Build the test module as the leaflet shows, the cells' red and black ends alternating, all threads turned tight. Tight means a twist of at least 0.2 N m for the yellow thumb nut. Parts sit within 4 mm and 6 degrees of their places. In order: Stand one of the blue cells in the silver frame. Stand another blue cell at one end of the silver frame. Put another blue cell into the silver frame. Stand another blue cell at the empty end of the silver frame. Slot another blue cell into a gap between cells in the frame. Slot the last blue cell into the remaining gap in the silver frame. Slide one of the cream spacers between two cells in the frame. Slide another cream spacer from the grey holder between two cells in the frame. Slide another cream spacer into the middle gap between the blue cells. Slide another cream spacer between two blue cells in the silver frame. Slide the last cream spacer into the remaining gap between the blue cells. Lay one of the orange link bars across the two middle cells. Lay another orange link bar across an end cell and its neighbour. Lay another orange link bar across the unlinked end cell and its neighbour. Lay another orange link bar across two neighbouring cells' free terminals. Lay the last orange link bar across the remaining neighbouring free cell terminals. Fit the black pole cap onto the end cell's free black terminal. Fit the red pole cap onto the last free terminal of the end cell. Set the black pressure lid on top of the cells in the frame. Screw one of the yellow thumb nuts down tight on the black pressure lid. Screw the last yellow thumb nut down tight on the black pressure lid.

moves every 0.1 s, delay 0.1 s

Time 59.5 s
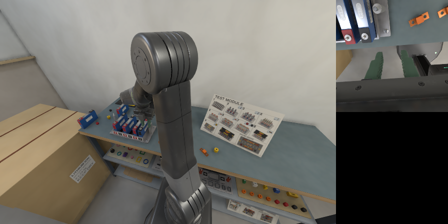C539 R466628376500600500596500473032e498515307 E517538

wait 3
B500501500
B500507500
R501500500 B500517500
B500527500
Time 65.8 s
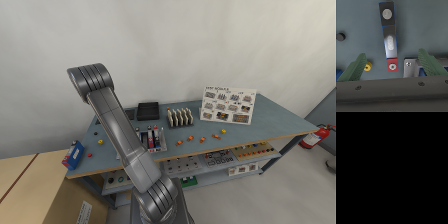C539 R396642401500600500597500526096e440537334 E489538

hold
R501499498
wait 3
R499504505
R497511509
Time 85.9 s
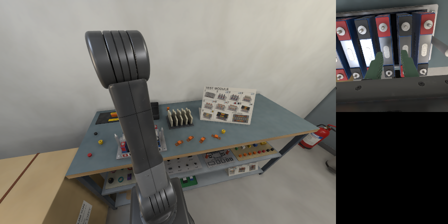C539 R465635381500600500598500521032e478515313 E489538

R540494545
R541500546
R541503545
R540505545
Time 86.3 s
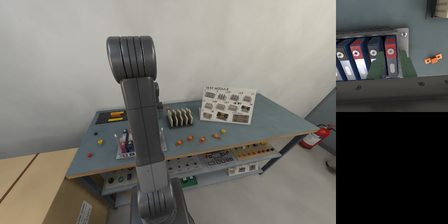C539 R482633400500600499598501521028e481520327 E489538

R540507544
R539508543501501500500
R536508540
R527507530
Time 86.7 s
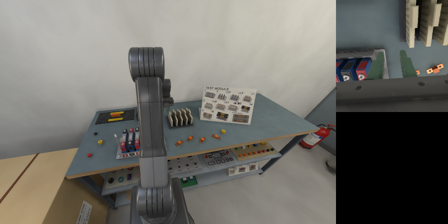C539 R499636419499600500598501520028e487529344 E489538

R518505519
R508502508
R502500502500500499500
hold
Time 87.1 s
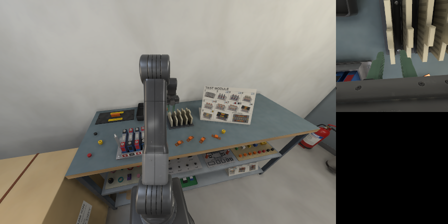C539 R505638427499600500598501520028e489532348 E489538

R499499499
hold
hold
R498499499
hold
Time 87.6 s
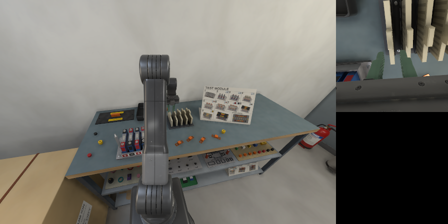C539 R505638427500600500598500520028e489532349 E489538

hold
R499499498
hold
hold
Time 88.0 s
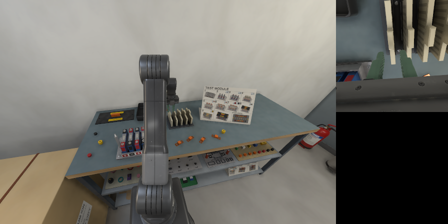C539 R505638427500600500598500520028e489532348 E489538

R499502502
R498508506
R497515508
R497521508
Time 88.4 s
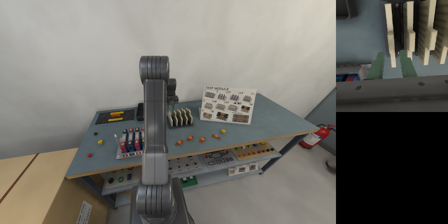C539 R504642429500600500598500520028e489535352 E489538

R498520505
R499516502
R500509499
R500504498
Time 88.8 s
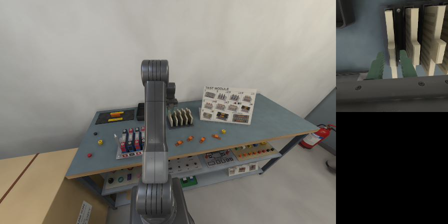C539 R504649431500600500598500520028e488538355 E489538

hold
R500499499501500500479
hold
R499499499500500500500
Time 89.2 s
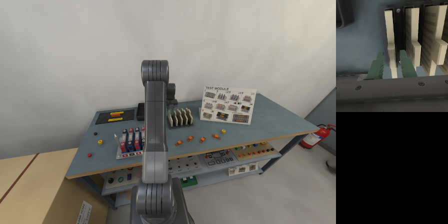C539 R504649431500600500598500520028e488538355 E489538

hold
hold
hold
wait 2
R500487499
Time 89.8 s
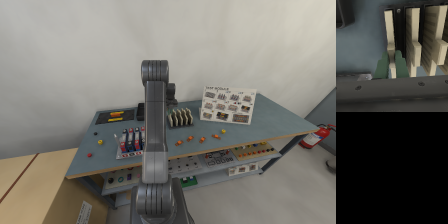C539 R504649431500600500598500520011e488538355 E489538

R500473498
R497459496
R492451492
R480451482
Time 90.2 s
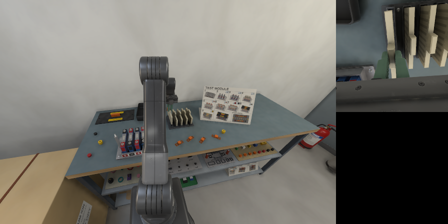C539 R502633429500600500598500520011e488532348 E489538

R469457472
R461466466
R458474463
R456480461
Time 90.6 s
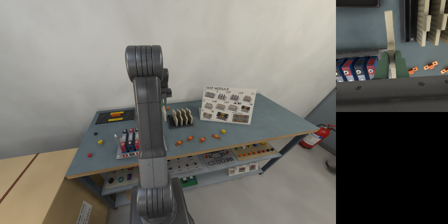C539 R487618416500600501598499520011e483522331 E489538

R455484460
R455487459
R454490458
R454493458
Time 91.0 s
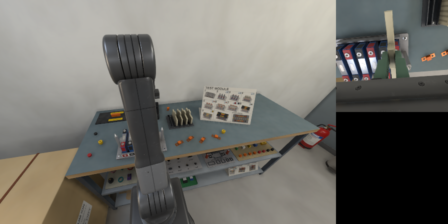C539 R467612399501600501598499520011e479516314 E489538

R454496459
R453499459
R453501459
R455506460
